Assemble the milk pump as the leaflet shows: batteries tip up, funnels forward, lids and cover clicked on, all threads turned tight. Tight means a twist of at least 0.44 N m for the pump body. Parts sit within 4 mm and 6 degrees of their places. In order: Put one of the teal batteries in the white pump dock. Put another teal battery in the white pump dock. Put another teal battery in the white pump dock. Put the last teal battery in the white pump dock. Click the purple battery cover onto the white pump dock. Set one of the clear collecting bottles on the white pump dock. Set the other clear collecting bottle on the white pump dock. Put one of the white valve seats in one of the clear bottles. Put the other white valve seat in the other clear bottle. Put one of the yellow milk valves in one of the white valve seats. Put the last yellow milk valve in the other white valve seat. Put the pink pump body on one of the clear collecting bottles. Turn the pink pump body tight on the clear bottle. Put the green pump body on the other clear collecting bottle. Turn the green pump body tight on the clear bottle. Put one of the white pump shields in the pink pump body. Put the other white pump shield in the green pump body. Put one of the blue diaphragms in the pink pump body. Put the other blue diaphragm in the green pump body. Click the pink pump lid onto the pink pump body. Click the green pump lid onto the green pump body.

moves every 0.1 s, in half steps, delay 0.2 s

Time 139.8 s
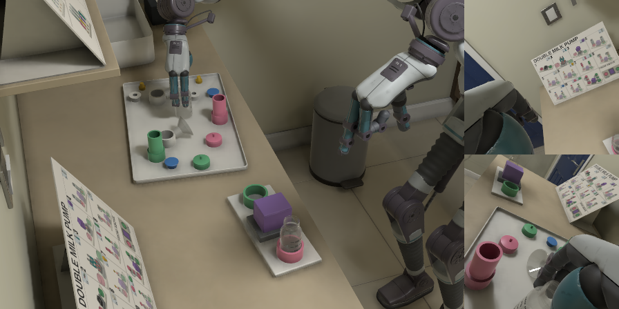C540 R458785663500600497491497400043t521525654i534588655m509589655e534708770 L561701505500600500586500550083t522514652i522374654m508446593e662719477

Rt502521496i499491498m499491497
R498496500t502522495i499488497m500489496
R498476500
R502452496m500489497
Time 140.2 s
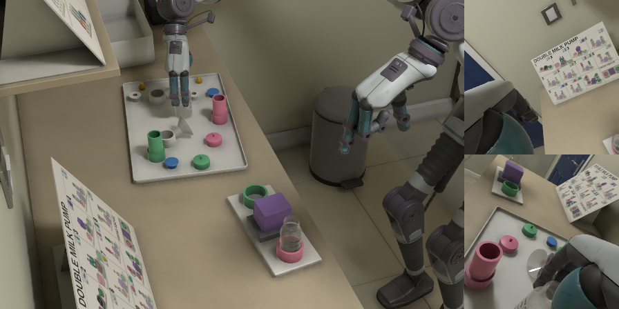C540 R458785663500600497491497400040t521527653i534587655m509587654e534708770 L560701506500600500586500550083t522514652i522374654m508446593e662719477

R512434478500502500500
R524430456500506500500
R536448432500508500500
R544468416500508500500e480486478
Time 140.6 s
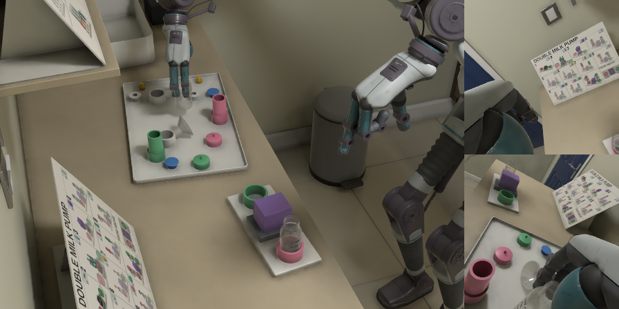C540 R460772659500600497489497401040t521527653i534587655m509587654e534706770 L561701506500600500586500550083t522514652i522374654m508446593e662719477

R548486410500508500500e476490474
R548492408500510500500e472492468
R550500410500510500500e470494464
R550496408500510500500e468492460
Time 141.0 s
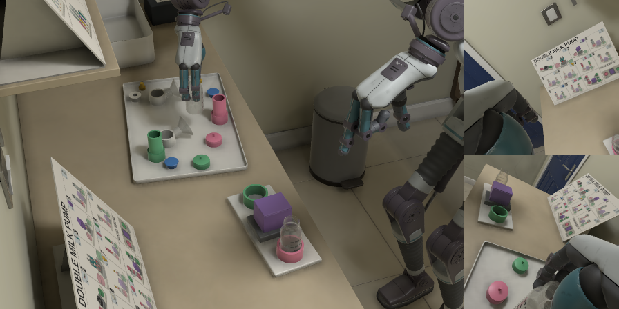C540 R470768640500600498482498402040t521527653i534587655m509587654e529704765 L560702505501600500586499550083t522514652i522374654m508446593e661719477

R550500408498510500500e466494454
R550500408498510500500e464494448
R550500410500510500500e462492442
R550502410500510500500e462494438
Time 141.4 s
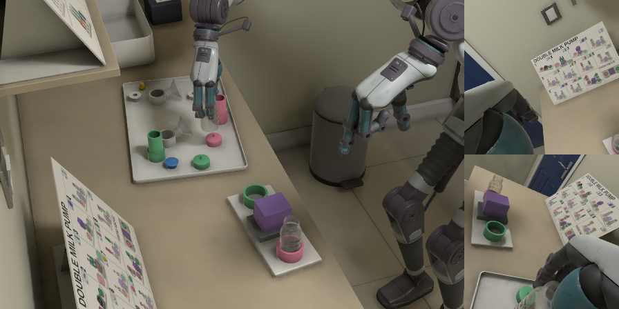C540 R481767620500600497475497403040t521527653i534587655m509587654e521702755 L561701506500600500586500550083t522514652i522374654m508446593e662718477

R548500410498508502500e464494436
R548498408498508502500e462494426
R550500410500510500500e462498420
R550500410500510500500e464500414
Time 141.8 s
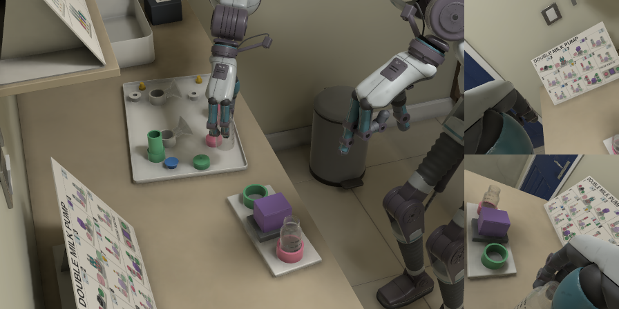C540 R492767600499600497468497405040t521527653i534587655m509587654e513700740 L560701506501600500586500550083t522514652i522374654m508446593e662718477

R548498408498510502500e468498412
R548504410500510502500e470502408
R544504416500508500500e476504412
R540514430500506500500e482510420
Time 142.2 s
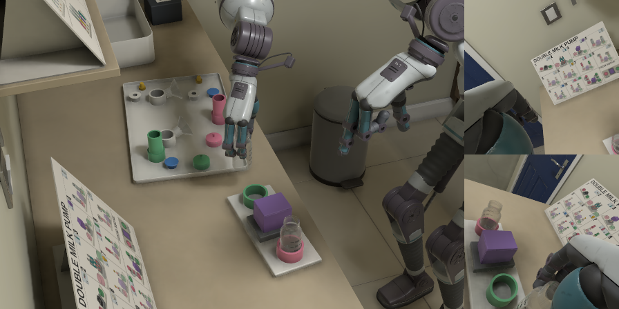C540 R503767580499600498461497408040t521527653i534587655m509587654e506700720 L560701505500600500586500550083t522514652i522374654m508446593e661719477

R526522454498504502500e490512446
R514530478498504500500
R504518492498502500500
hold
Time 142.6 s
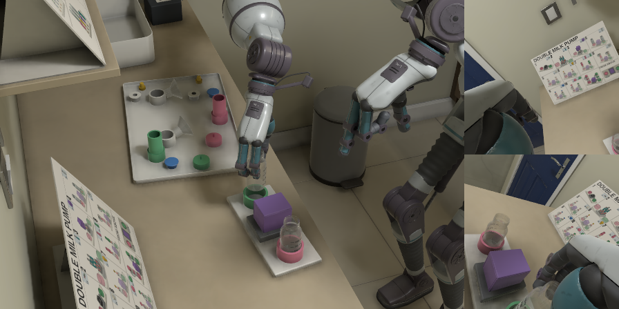C540 R509772569499600498457497410040t521527653i534587655m509587654e503703708 L561701505501600500586499550083t522514652i522374654m508446593e662718477

hold
hold
hold
R498502500
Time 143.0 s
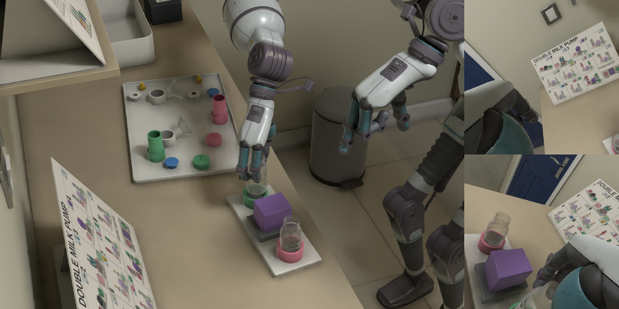C540 R509773569499600497457497410040t521527653i534587655m509587654e503703708 L561701506500600500586500550083t522514652i522374654m508446593e662718477

R496506500
R496508498500500498500
R498508498
R500508498
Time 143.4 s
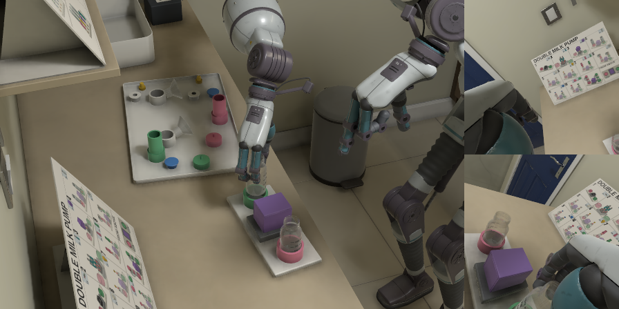C540 R508774568499600497457497410040t521527653i534587655m509587654e503704708 L560701506500600500586500550083t522514652i522374654m508446593e662718477

R500510500502500500500
R500510500
R500512500
R500512500
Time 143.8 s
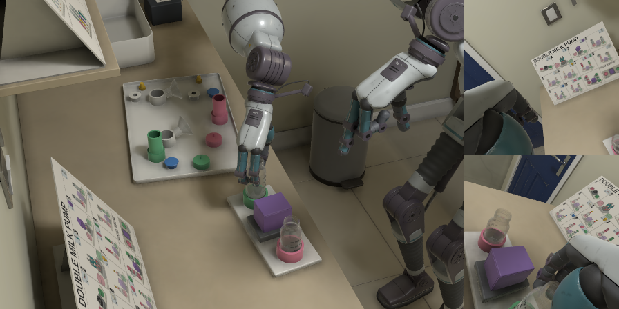C540 R508776568500600498457498410040t521527653i534587655m509587654e503705707 L561701505500600500586500550083t522514652i522374654m508446593e662718477

R500510500
R500510500
R500510500
R500510500
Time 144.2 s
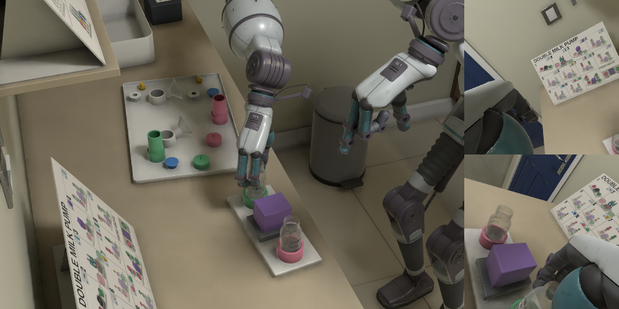C540 R508778568500600498457498410040t521527653i534587655m509587654e503706707 L560701506500600500586500550083t522514652i522374654m508446593e662718477

R500510500
R500512500
R500512500
R500512500
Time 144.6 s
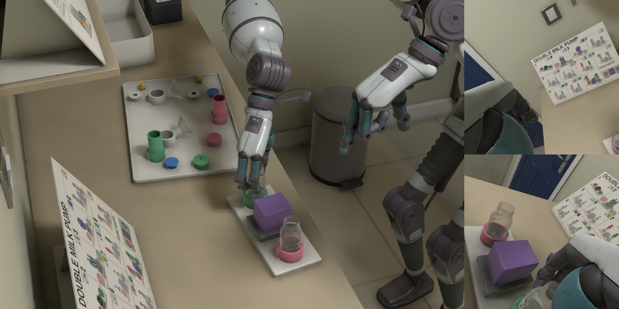C540 R508780568500600498457498410040t521527653i534587655m509587654e503708707 L560701506500600500586500550083t522514652i522374654m508446593e662718477

R500510500e498498502
hold
hold
hold
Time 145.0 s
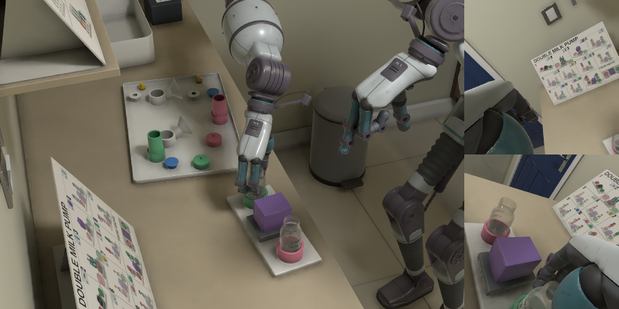C540 R508783568500600498457498410040t521527653i534587655m509587654e502708707 L560702506501600500586499550083t522514652i522374654m508446593e661719477

hold
Rt502517497i498491498m500492498
Rt500506499i499497499m500497499
Rt500499500i500501500m500501500
hold
Ri500501500m500501500
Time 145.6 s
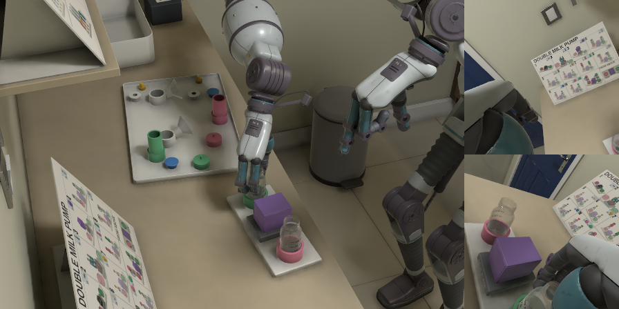C540 R508782568500600498457498410041t521526653i534587655m509588655e502708707 L560701505500600500586500550083t522514652i522374654m508446593e661719477

Rt500499500i500501500m500501500
Rt500497500i500503500m500503500
Rt500493500i500508500m500508500
Rt500492500i500509500m500509500
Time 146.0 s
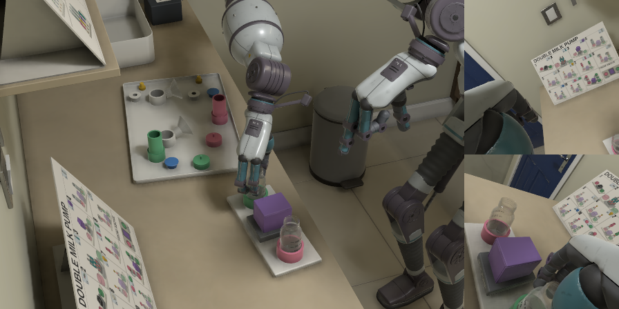C540 R508782568500600498457498410046t521524653i534590655m509590655e502708707 L560701506500600500586500550083t522514652i522374654m508446593e661719477

Rt500496500m500506500
Ri499502500
hold
R500496500
R500476500
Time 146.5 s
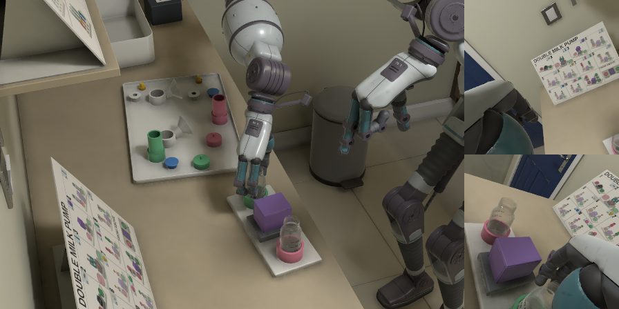C540 R508782568500600498457498410060t521518653i534598655m509598655e502708707 L560701505500600500586500550083t522514652i522374654m508446593e661719477

R500450502
R494424514500498500500e504458522
R488414530500496500500e508452540
R478428560500492500500e516462570
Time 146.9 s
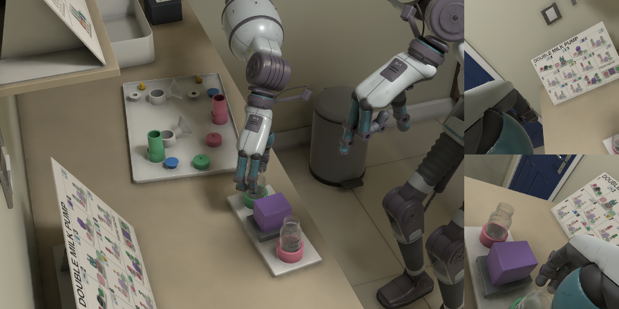C540 R508775569499600498458498409060t521518653i533598655m509598655e503703709 L560701505500600500586499550083t522514652i522374654m508446593e661719477

R470456586500488498500e524480594
R462478598500488498500e532490606
R460492602500488498500
R460500602500486500500
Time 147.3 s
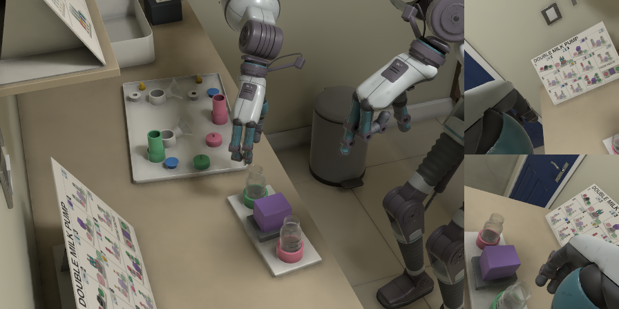C540 R503762583499600498464498407060t521518653i533598655m509598655e508698727 L561702505500600500586499550083t522514652i522374654m508446593e662719477

R462510602500486498500
R460504600500486498500
R460506600500488498500e546506580
R462506602500488500500e548504576
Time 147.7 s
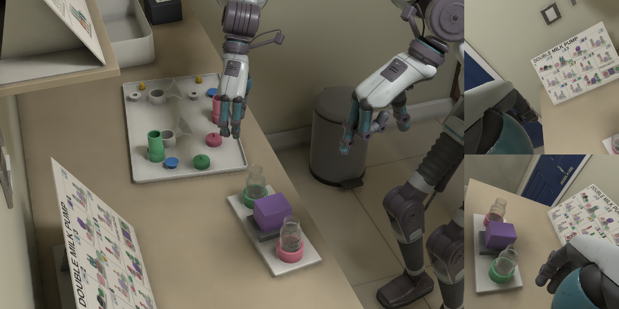C540 R494762605500600497473497404060t521518653i533598655m509598655e517700748 L561701505500600500586500550083t522514652i522374654m508446593e662718477

R462506602502486500500e546508566
R462504600502486500500e546510562
R460504600500488498500e546508556
R462506600500486498500e542508548
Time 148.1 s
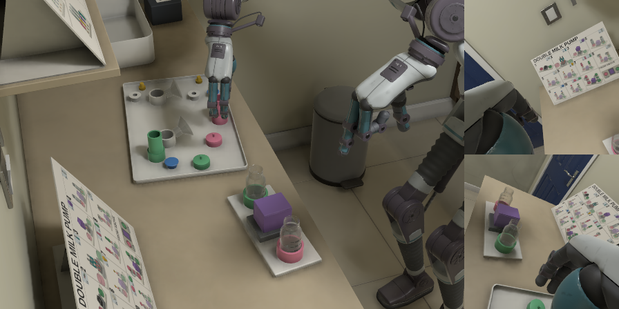C540 R486763627499600497483497401060t521518653i533598655m509598655e528702763 L561701506500600500586500550083t522514652i522374654m508446593e661719477

R460504600500486500500
R462510602502488500500
R460504602502488500500
R460506600502486500500
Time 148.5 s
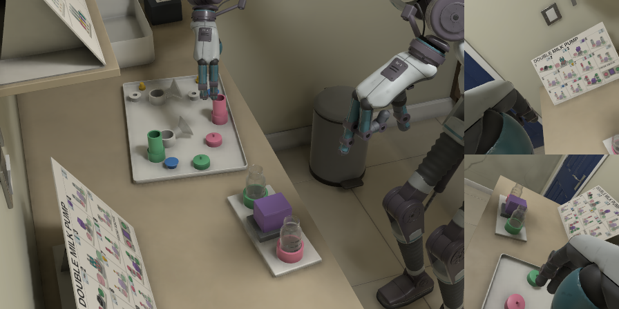C540 R477765649500600496493496400060t521518653i533598655m509598655e538704774 L561701506500600500586500550083t522514652i522374654m508446593e661719477

R462510600502486500500
R462510596500488500500
R466514588500488498500
R474524562502492500500
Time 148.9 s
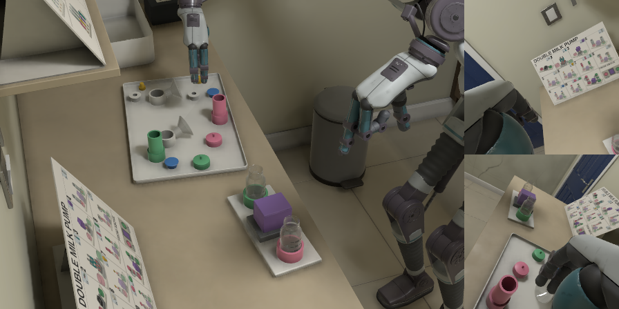C540 R469766672500600497503497400060t521518653i533598655m509598655e544705780 L561701506500600500586500550083t522514652i522374654m508446593e661719477

R484530536502496500500
R494520516502498500500
R498506504
hold
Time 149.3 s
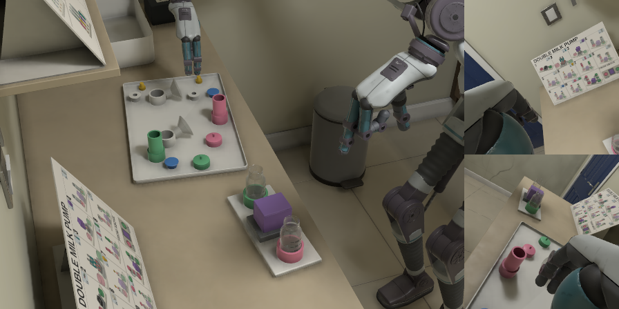C540 R464771684500600496508496400060t521518653i533598655m509598655e545706781 L560701506500600500586500550083t522514652i522374654m508446593e661719477

hold
R500520500t500503500i500498500m500498500
R500542500t500506500i500495500m500494500
R500562500
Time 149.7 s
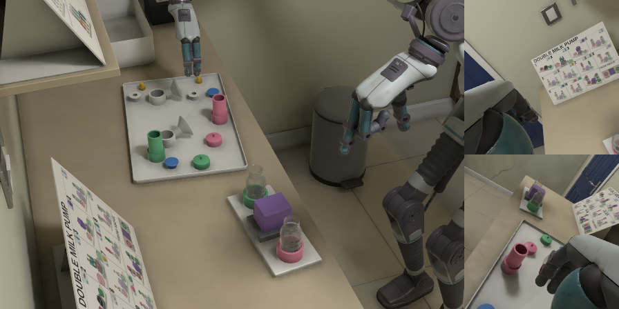C540 R464772684500600497508497400060t521518653i533598655m509598655e545706780 L561701505500600500586500550083t522514652i522374654m508446593e661719477

R500572500t500501500i500499500m500499500e488502492
R502578500t500506499i500497499m500497499
R500572500t500501500i500498500m500499500
R502556502t500502500m500498500
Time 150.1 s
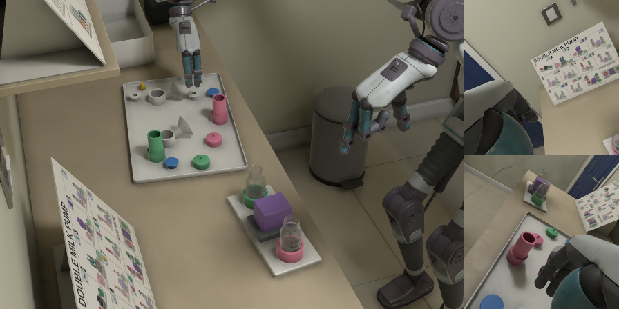C540 R464786684501600497508497400051t521522653i533594655m509594655e543707779 L560701506500600500586500550083t522514652i522374654m508446593e661719477

R500532500t501508499i500495500m500495499
Rt500499500i501500500m500499500
R500504500t500498500i500501500m500501500
R500500500
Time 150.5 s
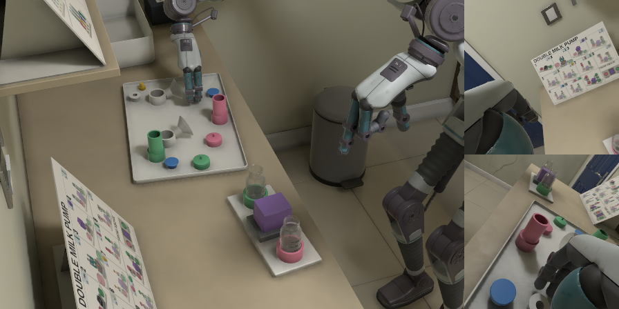C540 R464796684500600497508497400041t522528653i533590654m509589654e542709778 L560701506500600500586500550083t522514652i522374654m508446593e661719477

hold
Rt500501500i500498500m500498500
Rt500505500i500495500m500494500
Rt500508500i500491500m500491500
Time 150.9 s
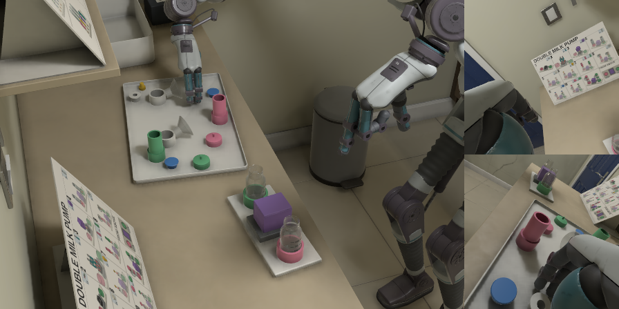C540 R464796684500600497508497400046t521525653i533591655m509591654e542709778 L560701505500600500586500550083t522514652i522374654m508446593e661719477

Rt500510500i500490500m500495500
Rt500503500i500495500m500495500
Rt500503500i500496500m500496500
Rt500501500i500499500m500499500
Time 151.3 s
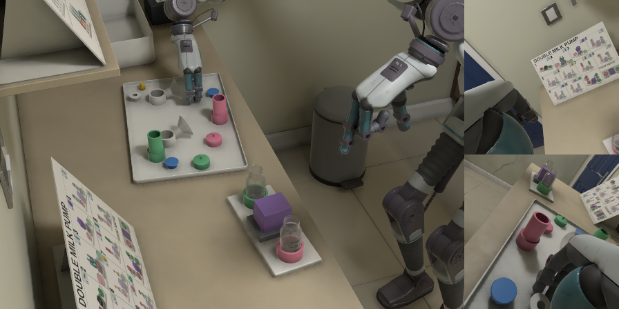C540 R464796684500600497508497400030t521533653i534582655m509584654e542709778 L561701505500600500586500550083t522514652i522374654m508446593e661719477

Rt501504499i500498499m500499499
Rt501503499i500499499m500500499
Rt501505499i500496499m500497499
hold
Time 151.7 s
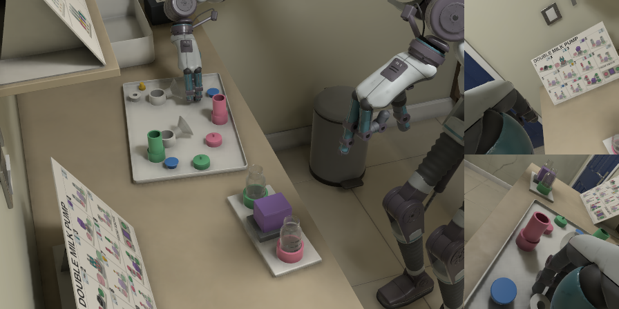C540 R464796684500600497508497400029t522533653i534582654m509582654e542709778 L560701506500600500586500550083t522514652i522374654m508446593e661719477

hold
R500474500
R502446496
R508422480
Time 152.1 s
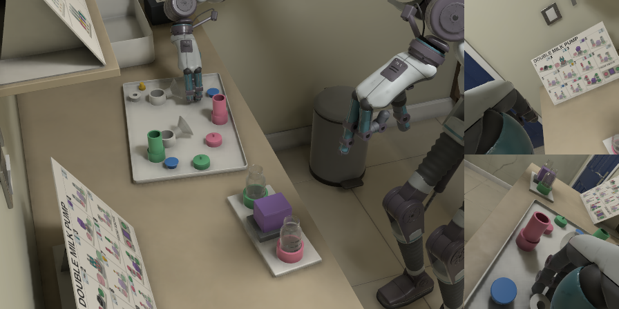C540 R464794684500600497508497400028t522533653i534581654m509581654e542708778 L560701505501600500586499550083t522514652i522374654m508446593e661719477

R516414460
R526428432
R532450412
R538470402e470490474
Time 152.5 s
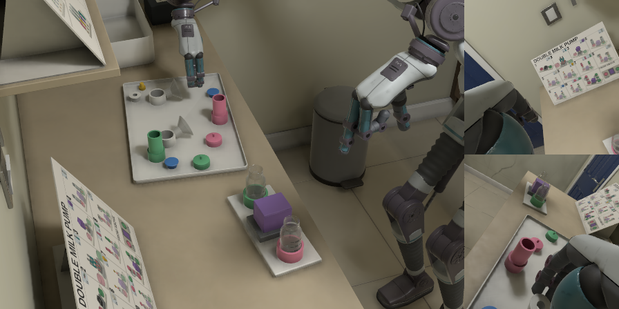C540 R468777675500600497508497400028t522533653i534581654m509581654e543706778 L561701506500600500586500550083t522514652i522374654m508446593e661719477

R540478398
R540482398
R540486396
R540486396
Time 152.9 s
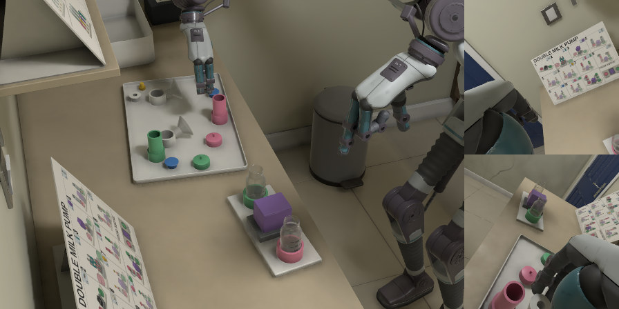C540 R476772653500600497508497400028t522533653i534581654m509581654e535705772 L560701505501600500586499550083t522514652i522374654m508446593e661719477

R540486398500500500500e458490452
R540486398t501506499m500499500e456486446
R540486396e454488438
R542488396e456490438
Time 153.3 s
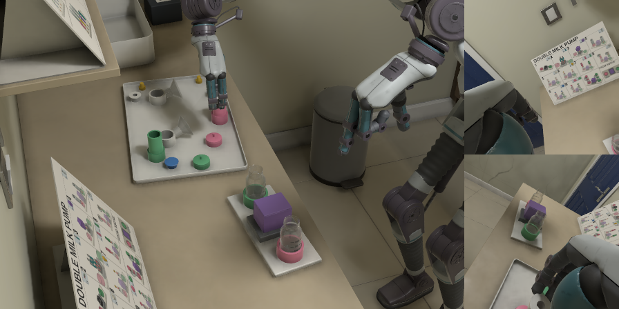C540 R485769631500600498508498400028t522533653i534581654m509581654e526703760 L560701506501600500586499550083t522514652i522374654m508446593e661719477

R540484398e456488430
R540486398e458488430
R540486398e458488420
R542488398e462486420
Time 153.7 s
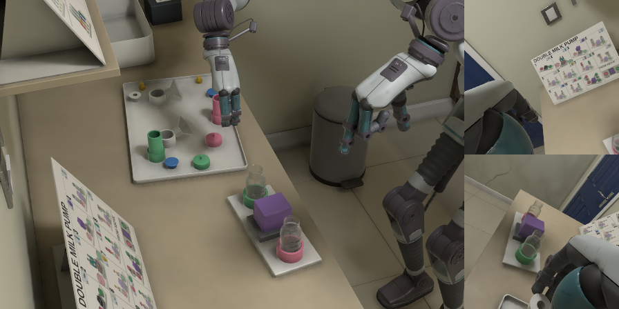C540 R494766608501600498508497400028t522533653i534581655m509581654e516701745 L560701506501600500586500550083t522514652i522374654m508446593e661719477

R540486396t501506499m500498500e464484414
R540486396e466486408
R542488398i499496499e470486406
R540484398m500498499e476480408
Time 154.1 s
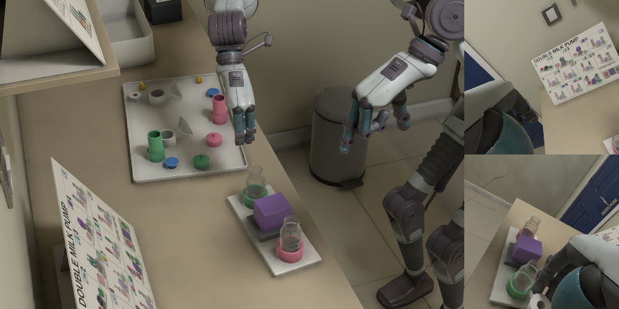C540 R503763586501600498508498400028t522533653i534581655m509581655e507697725 L561702506501600500586499550083t522514652i522374654m508446593e661719477

R540484398
R540488398t501507499m500497499
R540488396e488484396
R540486396m500498499
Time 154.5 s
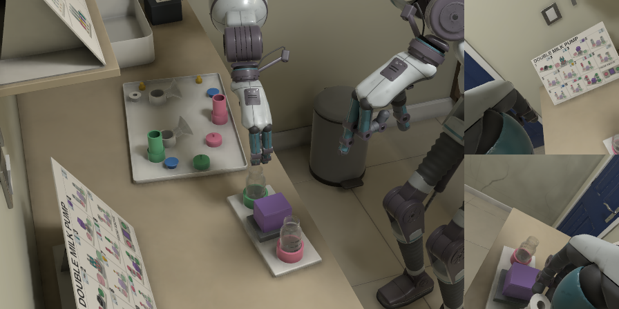C540 R512760563501600498509498400027t522533653i534581655m509581654e502694704 L561701506501600500586499550083t522514652i522374654m508446593e662718477

R540486396
R540490396498500502500e502492398
R540498400e508488396
R536514412e510500410
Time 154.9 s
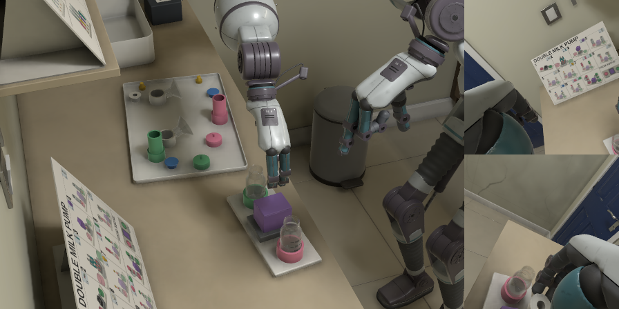C540 R521757540501600497509497400027t522533653i534581655m509581654e502691681 L560701505501600500586500550083t522514652i522374654m508446593e661719477

R528524426e510512426
R516540460e506520454
R504542488
R496526502
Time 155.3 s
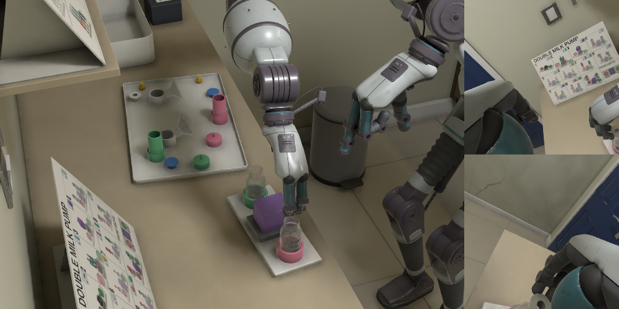C540 R527762525501600498509498400027t522533653i534581655m509581654e504693664 L561701505501600500586499550083t522514652i522374654m508446593e661719477

Rt500504499i499497500m500499500
hold
hold
hold
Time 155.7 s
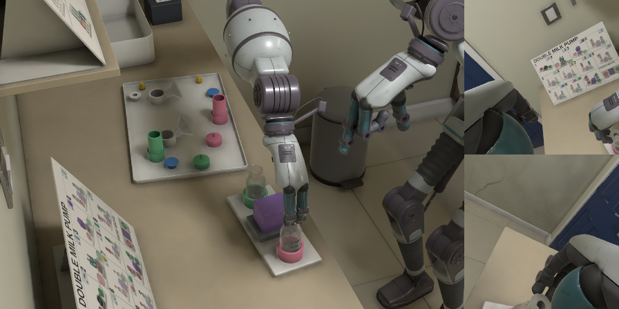C540 R527765525500600497509497400028t522533653i534581655m509582655e504695664 L560701506500600500586500550083t522514652i522374654m508446593e661719477

R500504500
R500506500500500498500
R500506500
R500506500500500498500
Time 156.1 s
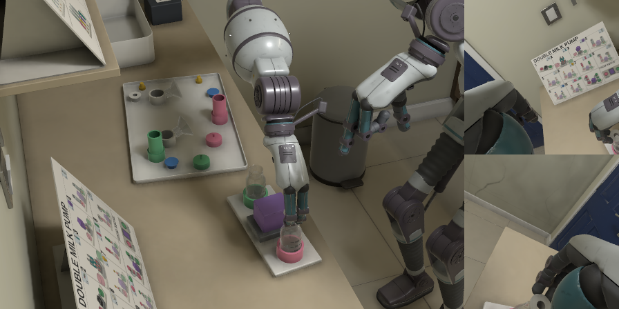C540 R527766525501600497509497400028t521533653i533581655m509582655e503695664 L561701505500600500586500550083t522514652i522374654m508446593e662719477

R502508500
R500508500
R500508500
R500508500
